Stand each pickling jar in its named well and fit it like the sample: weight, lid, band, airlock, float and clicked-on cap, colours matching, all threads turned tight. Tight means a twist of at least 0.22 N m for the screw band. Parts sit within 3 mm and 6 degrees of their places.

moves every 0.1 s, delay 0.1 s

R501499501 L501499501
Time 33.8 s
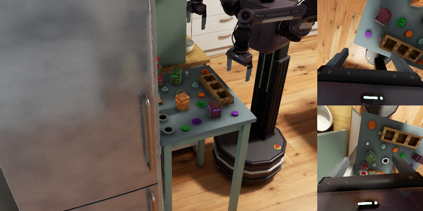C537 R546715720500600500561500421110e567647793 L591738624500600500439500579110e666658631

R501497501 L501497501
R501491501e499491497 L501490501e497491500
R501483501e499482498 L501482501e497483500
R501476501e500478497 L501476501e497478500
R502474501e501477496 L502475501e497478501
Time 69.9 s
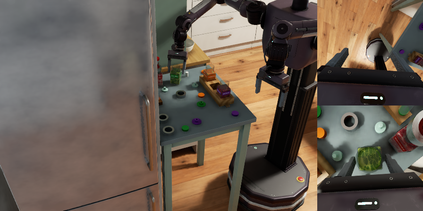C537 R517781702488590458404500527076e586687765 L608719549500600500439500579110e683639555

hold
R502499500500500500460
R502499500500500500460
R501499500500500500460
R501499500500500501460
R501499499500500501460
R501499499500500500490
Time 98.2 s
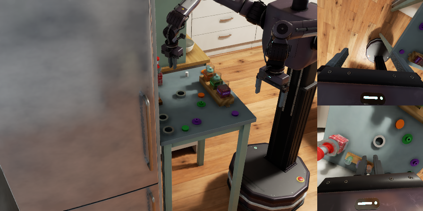C537 R509753672503600503577500436016e557664722 L608719549500600500439500579110e683639556

R449493517498508503500
R463497512
R480500506
R493501503500500501500
R499500501
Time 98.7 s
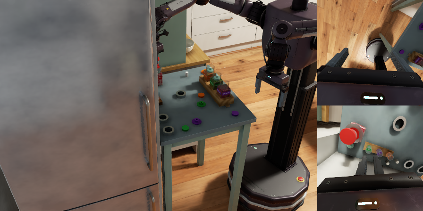C537 R486751680501600500569500428016e553666711 L607719549500600500439500579110e683639556

hold
hold
R502500500
hold
R502499500
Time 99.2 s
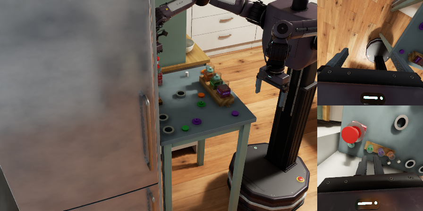C537 R485751680500600500569500428016e553667711 L608719549500600500439500579110e683639556

hold
hold
hold
R503498500
hold
hold
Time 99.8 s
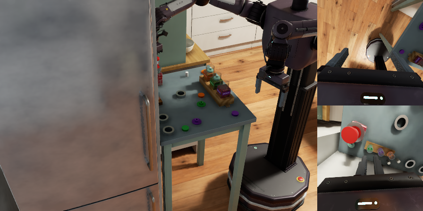C537 R485751680500600500569500428016e553667711 L608719549500600500439500579110e683639556

R503499500
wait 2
B500497500
B500486500
B501472500
R499501504 B501462501
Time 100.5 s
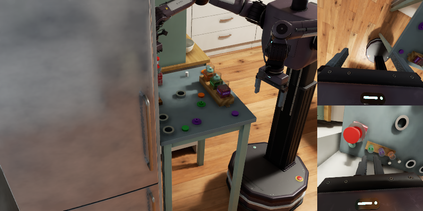C537 R485751681500600500569501427016e552667713 L607719550500600501439500579110e682639558

B501458500
B501460499
B501470500
B500485501
hold
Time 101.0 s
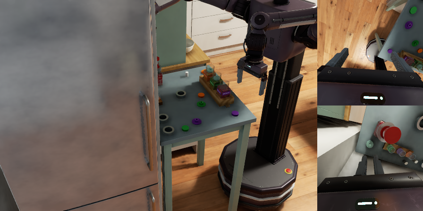C537 R470752700501600499569499427016e539667729 L591719569501600499439501580110e669639573

hold
hold
hold
hold
hold
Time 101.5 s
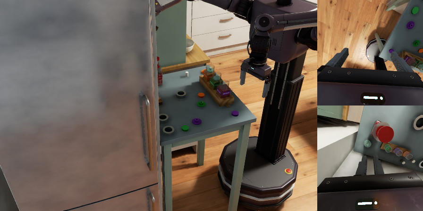C537 R472750696500600500569501428016e539667729 L595719566500600501439499579110e669639574

hold
hold
hold
R503500499500500500514
R501509501
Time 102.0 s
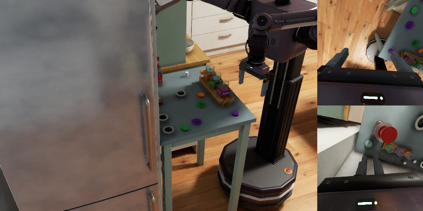C537 R471751698500600500569500428016e539667729 L594719567500600500439500579110e669639574

R499519501
R498530500e494521495
R499538499e493528495
R499545500e493531491
R498547499e493534489
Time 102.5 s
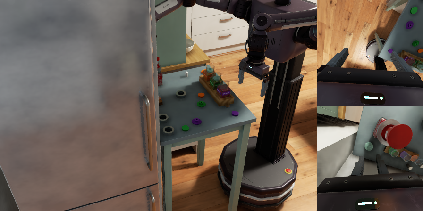C537 R470767697500600500569500428030e536675728 L593719567500600500439500579110e669639574

R499541499
R500533499
R500523499500500501500e500520488
R501516500e499517491
R501509500
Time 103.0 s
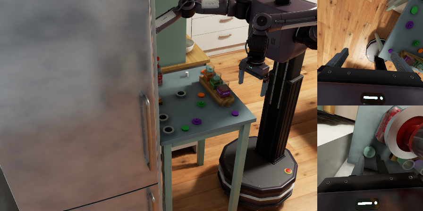C537 R469786697500600500569500427030e534689724 L593719567500600500439500579110e669639574

R501504500
hold
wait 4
R502498501
hold
hold
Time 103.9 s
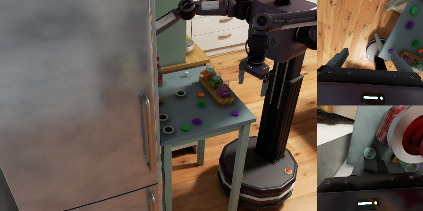C537 R468788697500600500569500428030e534691723 L593719567500600500439500579110e669639574

R503499501
hold
R502499500
R502503500
R502507500
R502509500
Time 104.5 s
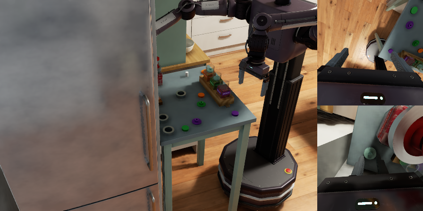C537 R468789697500600500569500428030e534692723 L593719567500600500439500579110e669639574

R502509501
R503507501
R503503500
hold
R502499500
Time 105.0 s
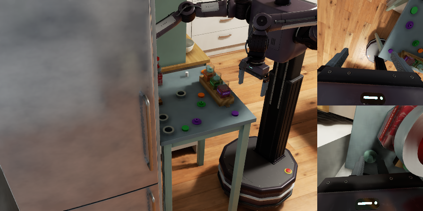C537 R468793698500600500569500428030e534694722 L593719567500600500439500579110e669639574

hold
hold
R503499500500500500470
hold
hold
hold
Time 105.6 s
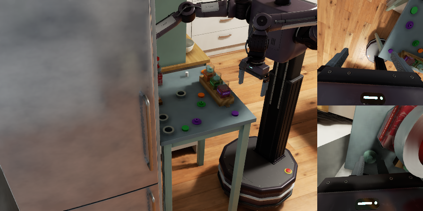C537 R468794698500600500569500428028e534695721 L593719567500600500439500579110e669639574

R502498500
hold
R502497500
R503487500
R503475500
R503461500
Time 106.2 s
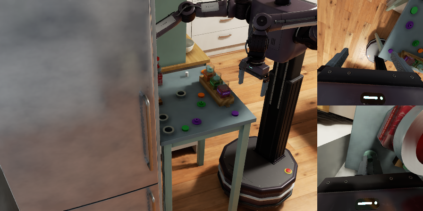C537 R468792697500600500569500428012e534693722 L593719567500600500439500579110e669639574

R504451499
R509445494
R516446488e504471508
R525455480500499500500
R532466473500496500500
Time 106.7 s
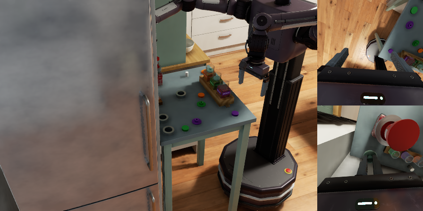C537 R471766695499600500569500428012e536680729 L593719567500600500439500579110e669639574

R538480468500485499500e504483501
R541490464500473499500e503484496
R541496464500464500500
R539499466500460500500
R537500469500458500500
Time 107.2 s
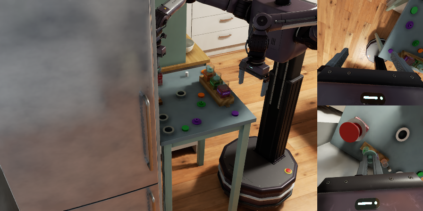C537 R491756677499600500591500458012e538671733 L593719567500600500439500579110e669639574

R536500471500457500500
R537500474500456500500e500492485
R538500476500456499500e501490487
R541499479500457499500e501492489
R543500483500457500500e502491490
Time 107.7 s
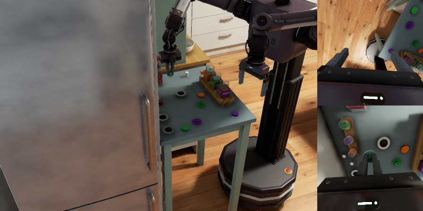C537 R510757661500600500592500538012e538667728 L593719567500600500439500579110e669639574

R547500486499458500500
R550500489500460500500 L501499501
R555500493500466500500
R559500497500474499500
R562500499500485499500e501495490
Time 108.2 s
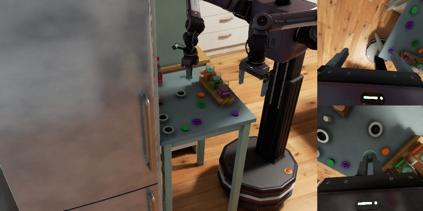C537 R536757654499600500541500591012e539663724 L593719567500600500439500579110e669639574

R563501501e501495485
R564501501e501496479
R562501501e501497474
R551502501e502499474
R538504501e502501477
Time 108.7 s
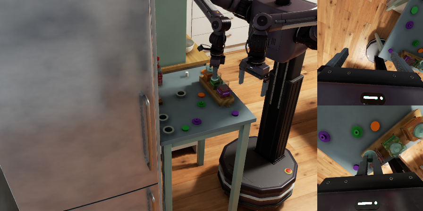C537 R570758654500600500528500596012e540660715 L593719567500600500439500579110e669639574

R522504501
R509503501
R503502501
hold
hold
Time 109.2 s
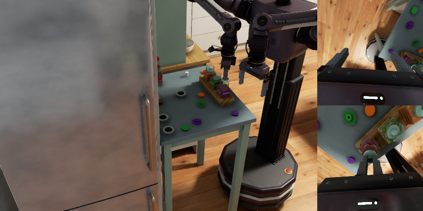C537 R581760654500600500528500596012e541661708 L593719567500600500439500579110e668639574

hold
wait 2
R499500501
R499501501
hold
hold
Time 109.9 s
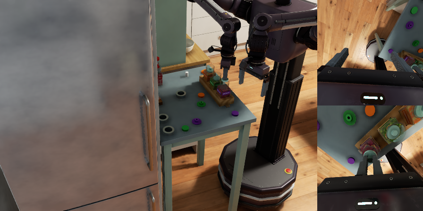C537 R581760654500600500529500596012e541661708 L593719567500600500439500579110e669639574

hold
R501503501
R501507501
R500509501
R500510501
R501512501
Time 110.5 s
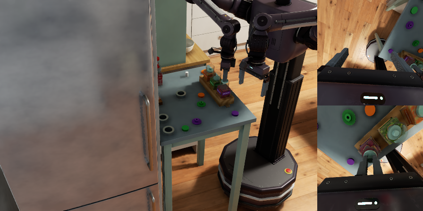C537 R581763654500600500528500596012e540663707 L593719567500600500439500579110e669639574

R501514501
R501513501
R501511501
R500508501
R500505501
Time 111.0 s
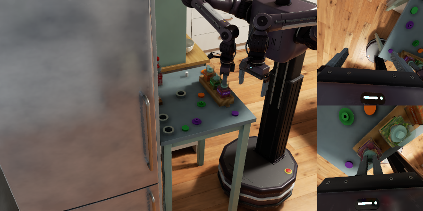C537 R581770654500600500528500596012e539667704 L593719567500600500439500579110e669639574

R501502501
hold
hold
R501502501499500500510
R501502501499500500504
hold
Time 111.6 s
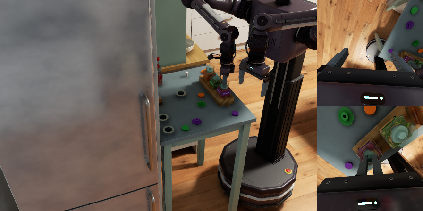C537 R581771654500600500528500596012e539668704 L593719567500600500439500579110e668639574

R501502501500500500500
hold
hold
hold
hold
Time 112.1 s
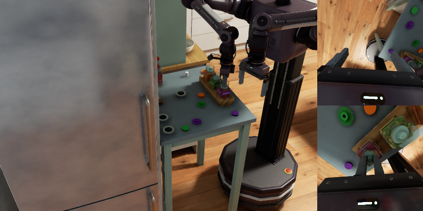C537 R581772654500600500529500596016e539668704 L593719567500600500439500579110e668639574

hold
R500489501
R500480501e503486507
R499482501
R497489499
R488493494
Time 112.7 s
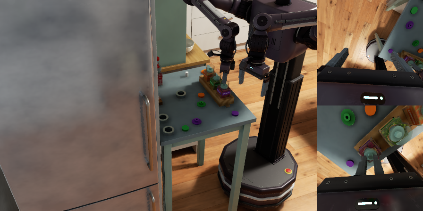C537 R581766654500600499528500596016e540664706 L593719567500600500439500579110e669639574

R476494488
R462498481
R452501476
R449504475e501502492
R453506476
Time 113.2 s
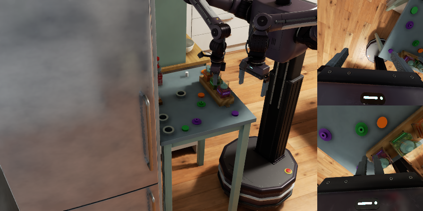C537 R565764645501600500529500596016e539664708 L593719567500600500439500579110e668639574

R469506484
R486505493
R496503499
R500501501
R501500501
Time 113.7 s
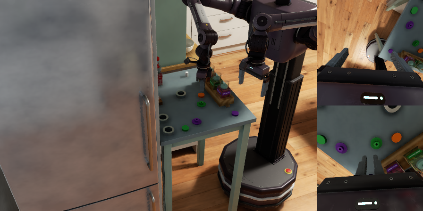C537 R550767638501600500528500596016e539666705 L593719567500600500439500579110e669639574

hold
hold
B500503495
B499511481
B498522462
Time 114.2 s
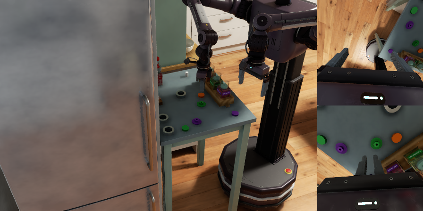C537 R550767638500600500529500596016e540666705 L593719567500600500440500580110e668639574

B497530449
B497533445
B498529451
B499521465
B499509484
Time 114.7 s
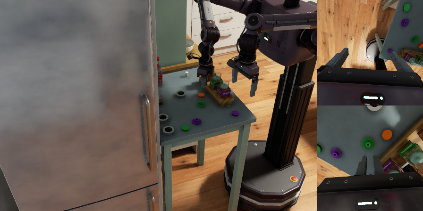C537 R553767646500600500545500589016e555666714 L584719568500600500454500589110e658639562

hold
hold
hold
hold
hold
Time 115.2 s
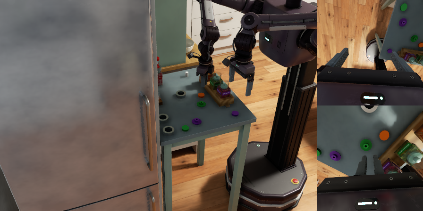C537 R553767648500600499548500588016e557666716 L581719570500600500457500590110e656639561

hold
hold
hold
hold
R500508500500500500521
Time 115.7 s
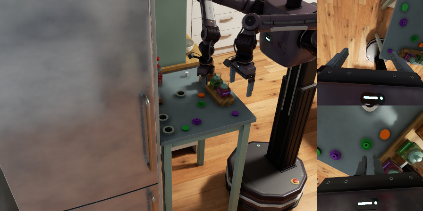C537 R553767647500600500548500588016e557666715 L582719569500600500457500590110e657639560

R498518499
R497528497
R496535496
R496535497
R496530498
